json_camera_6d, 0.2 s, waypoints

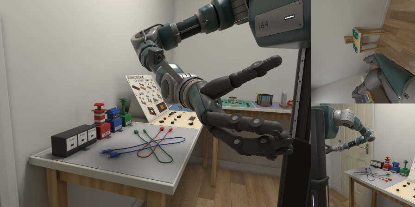R 140 -13 239, 67 -24 -70, -34 74 -58, 96, tips 15 -12 123, 21 106 124, 4 106 125, -13 107 122, -28 104 102. Base. Camera 281, 1 -99 -15
{"arm": {"position": [0.140, -0.013, 0.239], "rotation": [-0.655, -0.631, -0.415, -0.342, 0.737, -0.583], "gripper": 0.096, "thumb": [0.015, -0.012, 0.123], "index": [0.021, 0.106, 0.124], "middle": [0.004, 0.106, 0.125], "ring": [-0.013, 0.107, 0.122], "little": [-0.028, 0.104, 0.102]}, "base": [0.000, 0.000, 0.000]}

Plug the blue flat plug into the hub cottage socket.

{"arm": {"position": [0.101, 0.031, 0.271], "rotation": [-0.276, -0.748, -0.603, -0.589, 0.628, -0.509], "gripper": 0.096, "thumb": [0.015, -0.012, 0.123], "index": [0.021, 0.106, 0.124], "middle": [0.004, 0.106, 0.125], "ring": [-0.013, 0.107, 0.122], "little": [-0.028, 0.104, 0.102]}, "base": [0.000, 0.000, 0.000]}
